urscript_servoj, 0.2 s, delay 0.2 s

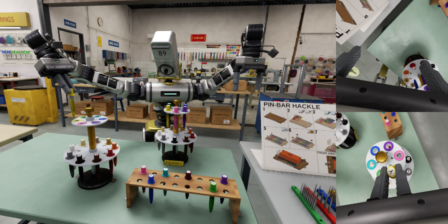R joints 133 58 -110 49 -50 104 117, 481 -430 378, 25 52 -82, 90 -44 0, 14. L joints 134 31 -112 58 -59 112 -139, 490 259 392, 0 0 -100, 26 -97 0, 110. Torso joints 311. Base. Camera 1176 -169 477, -96 14 -26, 14 99 2
servoj([2.3165, 1.0118, -1.9275, 0.8507, -0.8652, 1.8164, 2.0365]) # right
rq_move(224) # right
servoj([2.3448, 0.5387, -1.9562, 1.0173, -1.0350, 1.9482, -2.4298]) # left
rq_move(0) # left
set_torso([0.311])
set_base([0.000, 0.000, 0.0000])

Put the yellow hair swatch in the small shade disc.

servoj([2.2636, 1.0879, -1.9267, 1.0140, -0.8727, 1.6996, 2.0720]) # right
rq_move(226) # right
